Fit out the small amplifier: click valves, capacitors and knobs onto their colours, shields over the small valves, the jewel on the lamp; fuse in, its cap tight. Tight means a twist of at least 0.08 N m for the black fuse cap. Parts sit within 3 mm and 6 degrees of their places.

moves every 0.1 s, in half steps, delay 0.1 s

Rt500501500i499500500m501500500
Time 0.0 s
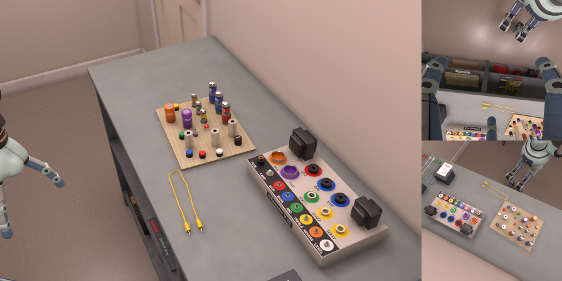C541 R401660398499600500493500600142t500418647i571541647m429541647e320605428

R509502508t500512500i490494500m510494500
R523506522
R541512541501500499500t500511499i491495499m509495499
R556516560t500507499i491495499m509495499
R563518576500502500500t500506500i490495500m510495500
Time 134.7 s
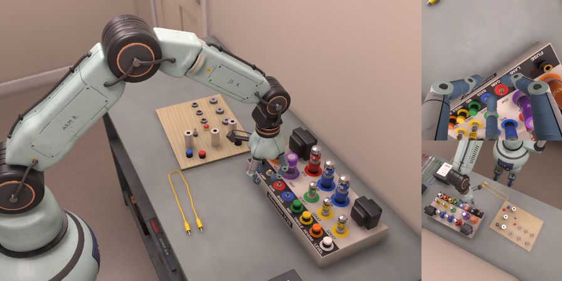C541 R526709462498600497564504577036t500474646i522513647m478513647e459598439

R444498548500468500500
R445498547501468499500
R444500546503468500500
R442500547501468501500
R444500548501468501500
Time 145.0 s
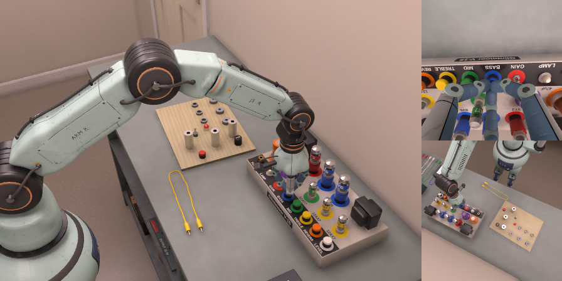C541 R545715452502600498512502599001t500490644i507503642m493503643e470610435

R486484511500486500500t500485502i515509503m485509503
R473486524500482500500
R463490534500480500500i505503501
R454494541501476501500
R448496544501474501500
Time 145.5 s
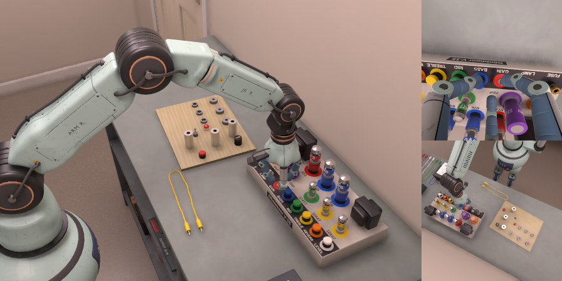C541 R539712458502600498497502600035t500474647i522513646m478513646e466605437

R445498547500472500500
R445500547499472501500
R447500546500470503500
R447502546501470501500
R447502546501470501500
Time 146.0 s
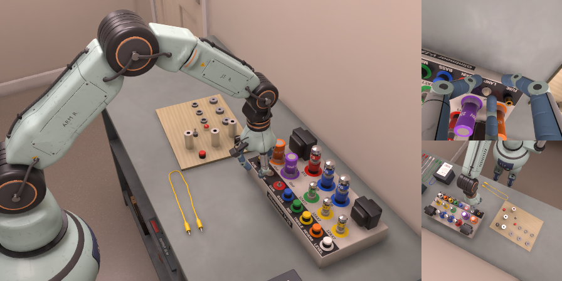C541 R524711471502600499470501596036t500474647i522513647m477513646e459599442

R445500547501468501500
R448500547499468501500
R448502547499468501500
R448502547501470501500
R447500546501472501500
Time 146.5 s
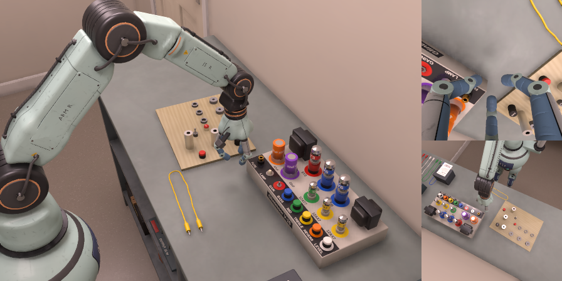C541 R510712483501600500444501583036t500474647i522513647m477513646e452594448

R447502546501472501500
R445502547499474501500
R448502547499476501500
R447502546501478501500
R449504543501482501500
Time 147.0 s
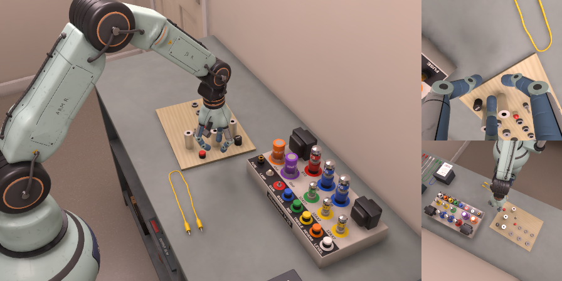C541 R495712496501600500425501566036t500474647i522513647m477513646e445592453

R455504540500484500500
R463508531
R473508524
R486506511
hold
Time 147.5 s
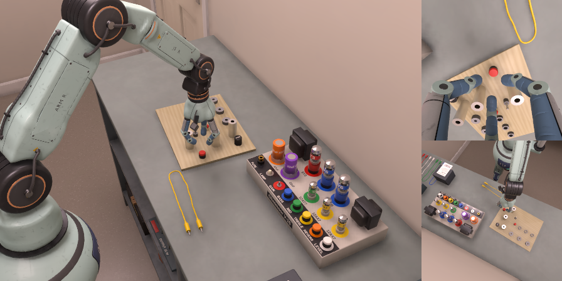C541 R485714505501600500420501559036t500474647i522513647m477513646e441592458

hold
hold
R500518500
R499540501
R499556501
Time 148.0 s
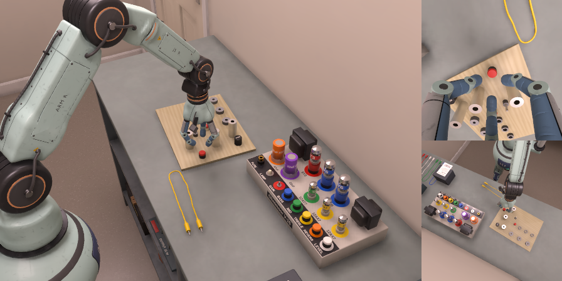C541 R485716504500600500420500559036t500474647i522513647m477513646e441592459

R499562501
R500552500
R500536500
R500518500
hold
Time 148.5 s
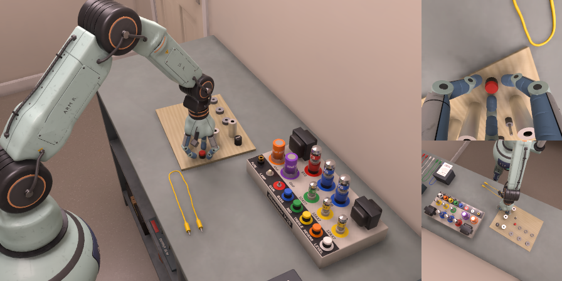C541 R485729505500600500420500559036t500474647i522513647m477513646e446600463

hold
Rt500506500i495497500m504498500
Rt500512500i490494500m510495500
Rt500512500i490494500m510495500
Rt500505500i495497500m506497500
Ri498499499m501499499
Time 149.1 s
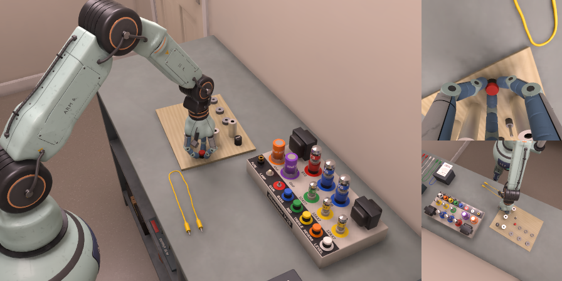C541 R485729505500600500420500559019t500484647i515509647m484509647e446600464

Rt500505497i493496496m505496497
Rt500509495i488493493m511494494
Rt500512494i486492492m514492493
Rt500510495
R500492500
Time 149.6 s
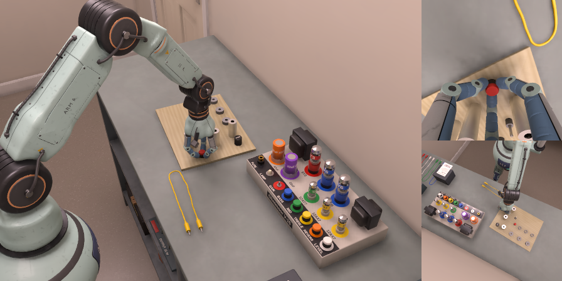C541 R485729505500600500420500559016t500485646i514508646m485509646e446600464

R500482497
R504472490
R508464483
R514462472500506503500
R518464462499514501500
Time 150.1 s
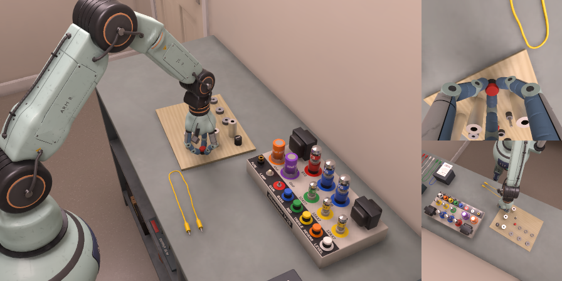C541 R486723502500600500420500560016t500485646i514508646m485509646e444596461

R522470455500522500500
R527472453500524500500
R531478452500526500500
R534484452500528500500
R535486453500530500500
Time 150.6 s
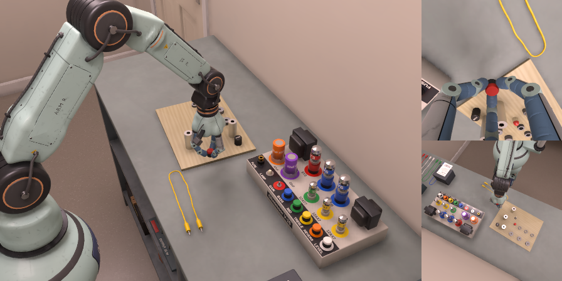C541 R494715488500600500436500577016t500485646i514508646m485509646e445590451

R536486455499532501500
R541490456499534501500
R545492457499536499500
R545494460499536499500
R546494462500536500500
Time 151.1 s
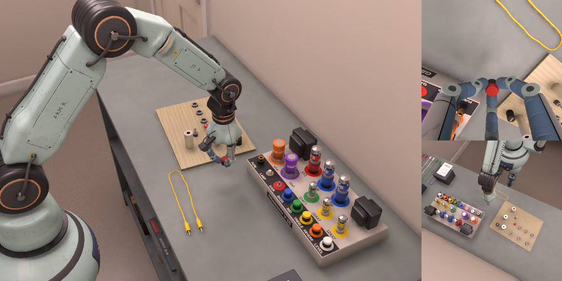C541 R504712478500600500461500592016t500485646i514508646m485509646e448590446

R548496466500534500500
R551496469500534500500
R554498471500534500500
R556498474499534499500
R555500476499532499500
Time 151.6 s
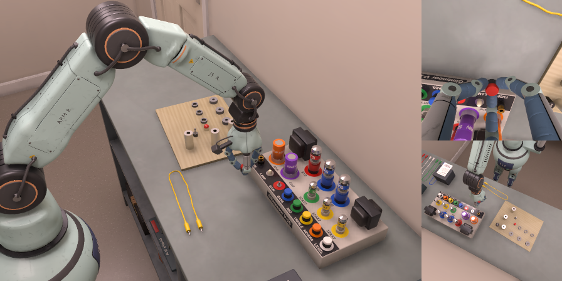C541 R518711469500600500493500600016t500485646i514508646m485509646e455594441

R556500477500530500500
R558500481500526500500
R558500484500524500500
R554504488500522497500
R549506490500518497500
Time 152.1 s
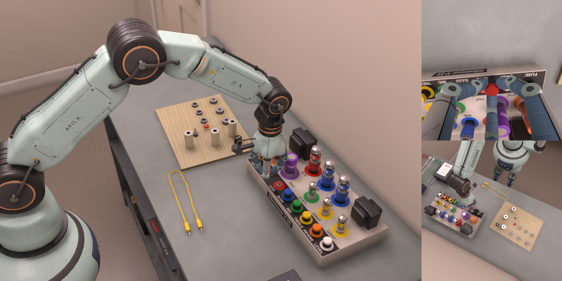C541 R533711464499600500519500598016t500485646i514508646m485509646e463602439

R537508494500510500500
R524510496
R513506499
hold
hold
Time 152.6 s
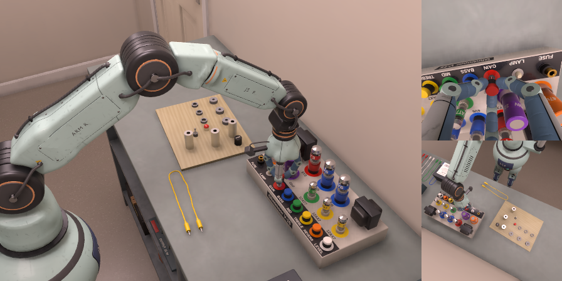C541 R540713462500600500525500597016t500485646i514508646m485509646e468608439

hold
R499506499503500497500
R500512497506500497500
R500516497
R500518500i488491493m514493493
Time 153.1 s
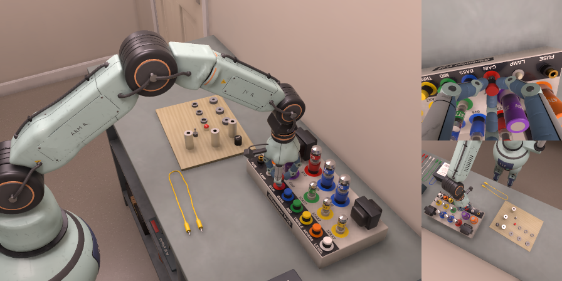C541 R540715462501600502525498597016t500485646i514508646m485509646e468608438

R500518500
R500516500t500507497i490494495m510494495
Rt500502499i496498498m503498498
R500502500t500499500i500501500m498500500
Rt500497500i502502500m497501500
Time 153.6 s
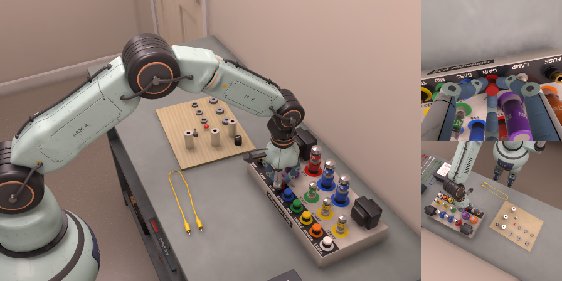C541 R540718462501600502525498597017t500484646i515508646m485509646e469610438

Rt500495500i504503500m495502500
Rt500493500i505503500m495503500
Rt500495500m497502500
hold
R500496500
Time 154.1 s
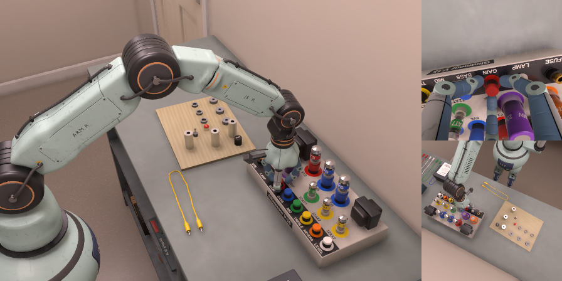C541 R540718462501600502525498597030t500477646i520511646m480512646e469610438

R501478501
R501462501
R499470501
hold
hold
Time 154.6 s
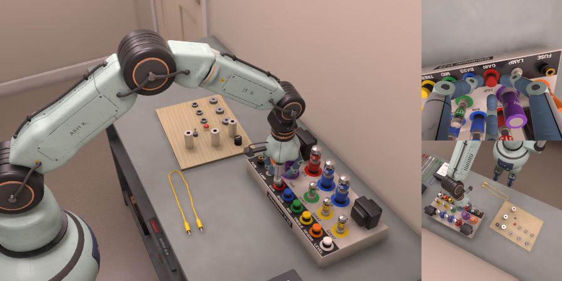C541 R540713462501600502525497597031t500477646i520512647m480512646e467607438

Rt500505500i495497500m504497500
Rt500502500i498499499m500499500
Rt500504499i494497498m505497498
Rt500504500i496498500m503498500
Ri497499501m503499501
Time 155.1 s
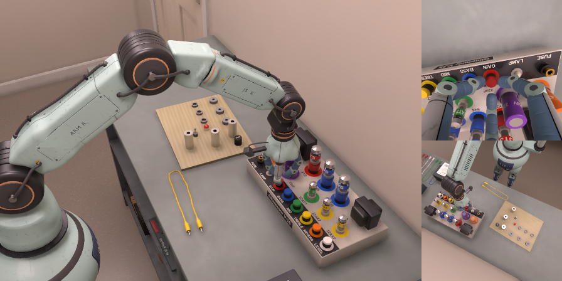C541 R540713462501600502525498597023t500480646i516509645m483510645e467607438

Rt500503501i498499501m502499501
Rt500504501i497498501m503498501
Ri497498500m504498500
Rt500504498i494497497m505497497
Rt500501499i499499499m501500499
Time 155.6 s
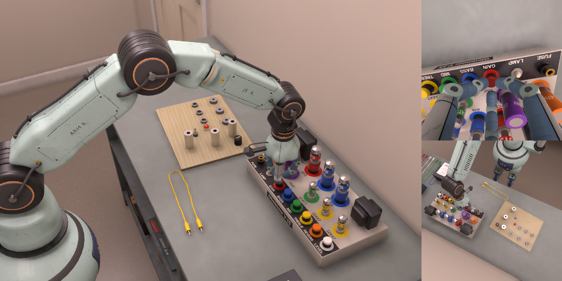C541 R540713462501600502525498597013t500486647i512507647m487508647e467607438

R500502500m501500500
R500508500t500499501
R500516500m500500501
R503520500i500500501
R501520501
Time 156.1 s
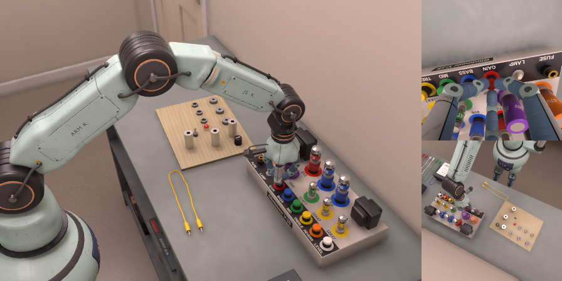C541 R540715462501600502525498597011t500487646i511506646m488507646e468608438

R500522500
R501526501
Rt500499501m499499501
R501524501
Rt500502499i496498498m502498499
Rt500505498i493496497m505496498
R501522501t500503499i495497498m504497498
R501508501t500501500i499499500m501499500
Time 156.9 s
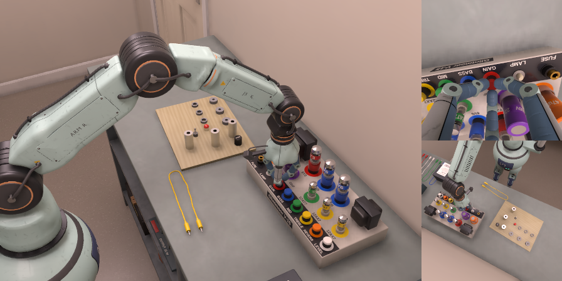C541 R540716462502600502525497597010t500487645i512506646m489507645e468609438

R500490500t500498501i501501501m499501501
R499472501t500496500i503502500m497502500
R493456507t500498500i502501500m499501500
R472444523501500499500t500488500i511506500m489506500
R452442540501498499500t500488501i511507501m488506501
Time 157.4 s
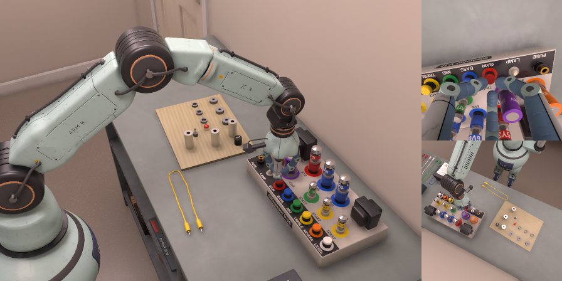C541 R539709464501600502525497597015t500484646i514508646m487508646e466606438

R438458557503498497500
R431480570503498497500
R433494577503498497500i502501500
R437500581501498496500t500499500
R444502585501498496500
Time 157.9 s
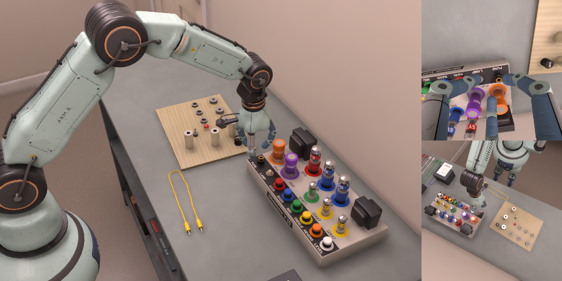C541 R522701481505600505523494597040t500472647i524514647m476514647e454594443

R450502591504498496500
R458504594504498496500
R467508596504498496500
R475512599
R482516601503498497500
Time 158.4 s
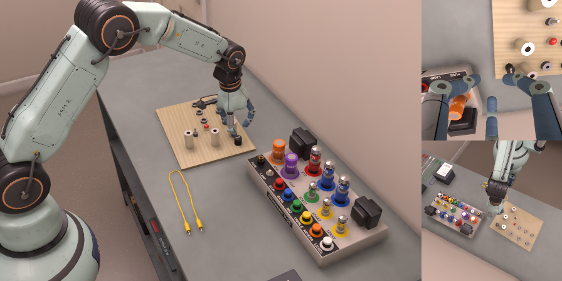C541 R511702506509599507521491597041t500471647i524514647m476514647e447594453

R488522598503498497500
R494530592503498497500
R499538569
R500540542
R500524517
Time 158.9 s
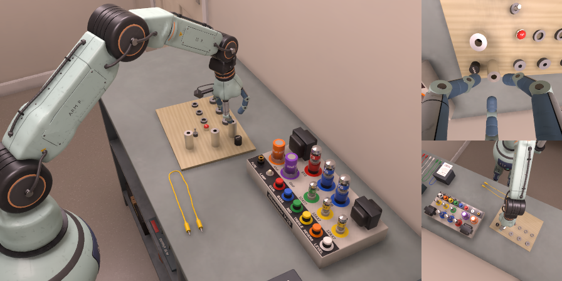C541 R509710529511599508520490598041t500471647i525514647m476514647e448606467

R501508504
R500500500
hold
R500504500
R503520497
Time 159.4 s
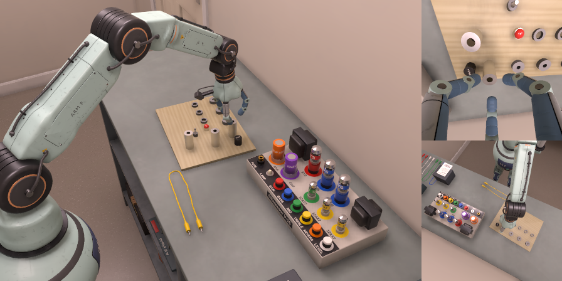C541 R509713530511599509520489597041t500471647i525514647m476514647e449609469

R506536494
R504540496
R501534499
R500520500
hold
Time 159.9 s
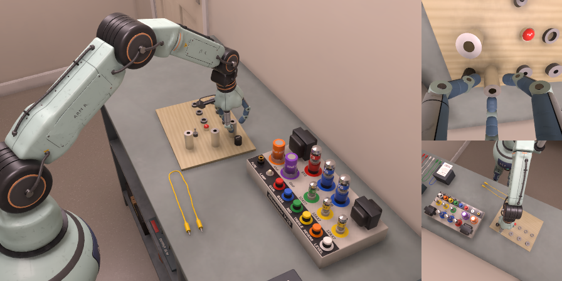C541 R509721530511599509520489597041t500471647i525514647m476514647e451612470

hold
Rt500506500i494497500m505497500
Rt500512500i489494500m510494500
Rt500508500i494497500m506497500
Rt500505498i494496497m506496497
Rt500507496i490494494m510494495
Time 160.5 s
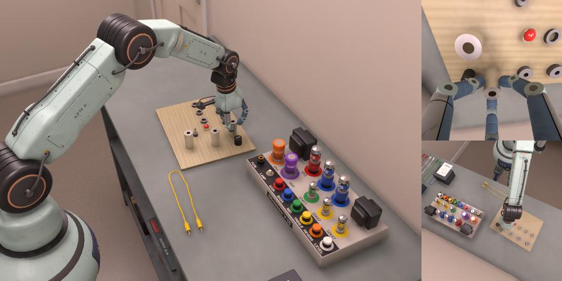C541 R509721529511599509520489597025t500480647i518511647m482511647e451613470

Rt500511495i486491493m514492493
R500496500i487493494m513493494
R501478499
R504456493501502499500i488493494
R511432480500506500500
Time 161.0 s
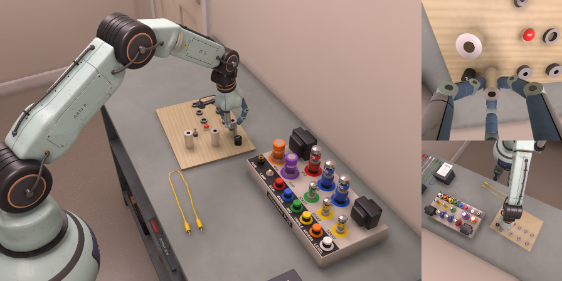C541 R509719529511599509520489597022t500481646i516510646m484509645e451612470

R521416465500510500500
R532420447500514500500
R541432433500518500500
R548448423499520501500
R552458416499522501500
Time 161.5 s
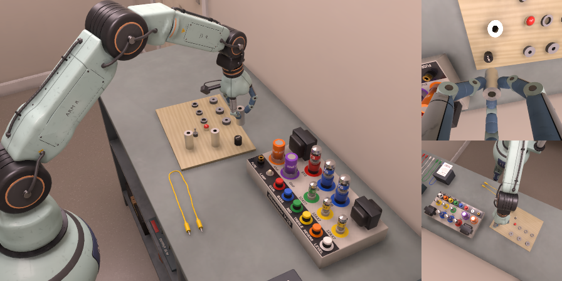C541 R516700518513599508530488595022t500481646i516510646m484509645e449601461

R556470412500524500500
R555480411500524500500
R555488411500524500500
R555490411499526499500
R556494409499528499500
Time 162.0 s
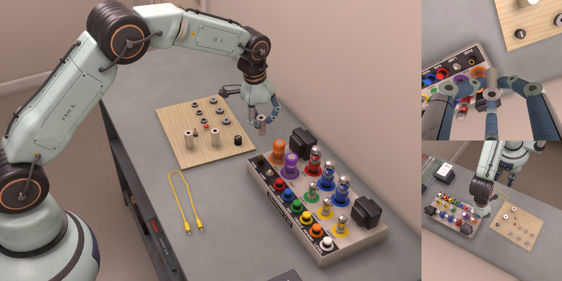C541 R531692495513599506549489586022t500481646i516510646m484509645e454597449

R556498409500528500500
R556500409500526500500
R555500411497526500500
R556500409497526500500
R556500409500524500500
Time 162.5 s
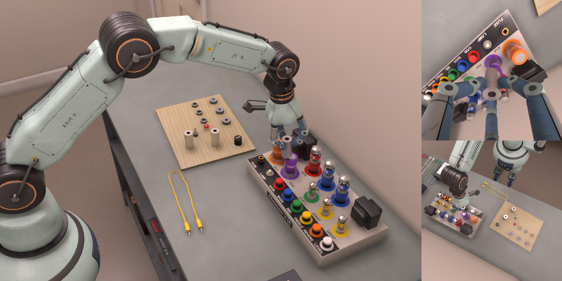C541 R546691470514599502570489571022t500481646i516510646m484509645e460599440

R556500409500524500500i489492494m512494495
R556500409499522499500
R556502409499520499500
R556500409499518499500
R555500411500516500500
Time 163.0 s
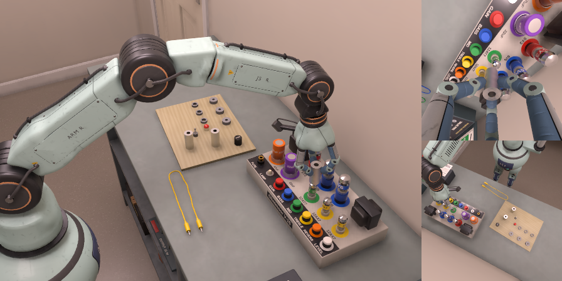C541 R561692445514599498583489554022t500481646i516509646m484509646e470607430

R553502415500514500500
R545510429
R534514449
R517510472
hold
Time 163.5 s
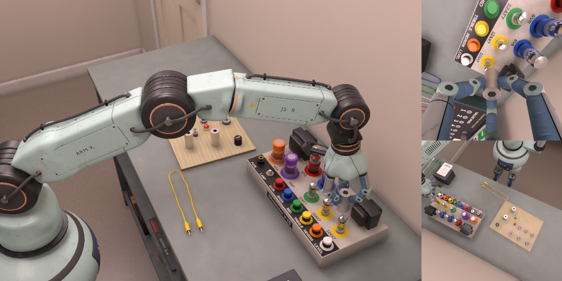C541 R574693425513599497588489546022t500481646i516509646m484509646e479621421

hold
hold
R500508500497500503500
R499518499497500509500
R499524499
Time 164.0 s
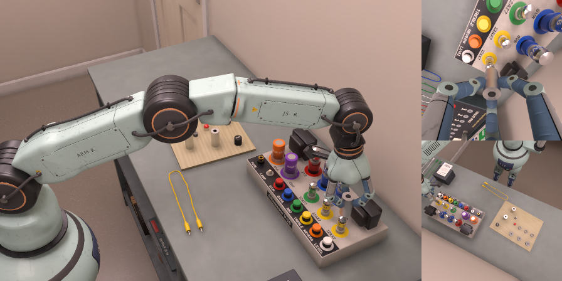C541 R574694424513599496588490546022t500481646i516509646m484509646e480623420

R500524500
R500530500
R500538500
R500544500
R500544500
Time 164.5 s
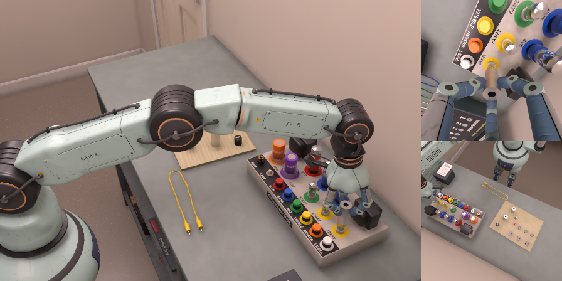C541 R574702424510599496588493546022t500481646i516509646m484509646e481628420

R500536500
R500528500t500508497i491494496m509495496
R500516500t500503499i497498499m503498499
Rt500499500i501501500m499501500
Rt500497500i503501500m497502500
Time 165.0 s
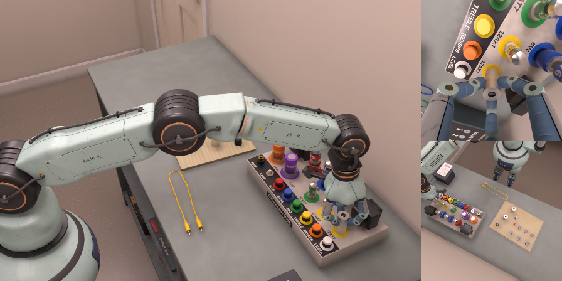C541 R574710424510599496588493546022t500481646i517509646m483510646e482631421

R500502500499500501500t500495500i504502500m496502500
hold
Rt500497500
R500500500t500498500i502501500m498501500
R500496500
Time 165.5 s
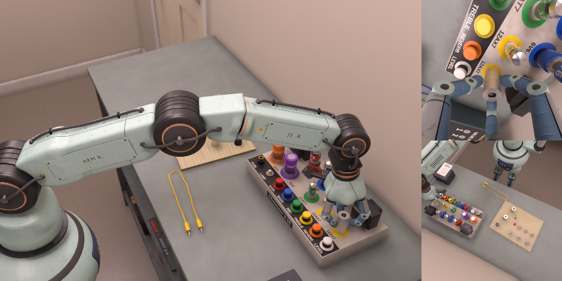C541 R574711424510599495588494546032t500476646i521512646m479512646e483632421

R504472499506500503500i501501500
R506448497511500506500
R503460497
hold
hold
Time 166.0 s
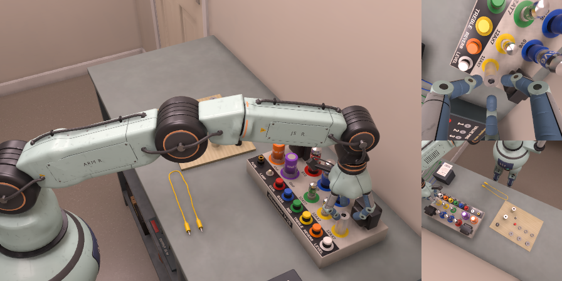C541 R574703423507600500589494546035t500475646i522513646m478513646e483634419

Rt500505500i495497500m504498500
Rt500501500i498499500m501499500
Rt500504499i494497498m506497498
Rt500504500i496498500m504498500
hold
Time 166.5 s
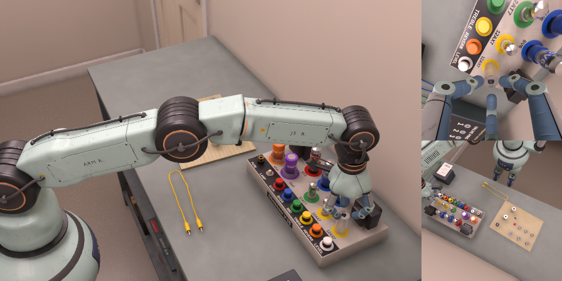C541 R574703423507600500589494546027t500478646i518510646m481511645e483634419

Rt500503501i498499501m502499501
Rt500504501i497498501m503498501
Rt500502499i497498499m502499499
Rt500507497i491495496m508495496
Rt500502499i497498499m503498499
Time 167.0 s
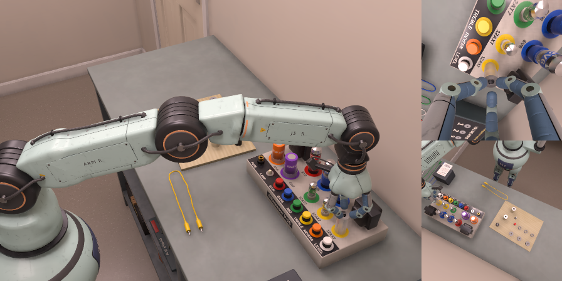C541 R574703423507600500589494546017t500484646i514508646m486508646e483634419

Rt500505498i494497497m506496497
Rt500507497i492495496m508495496
R500502500t500499501i500500501m499501501
R501510501t500495503i506503504m495503504
R501518501m494504504
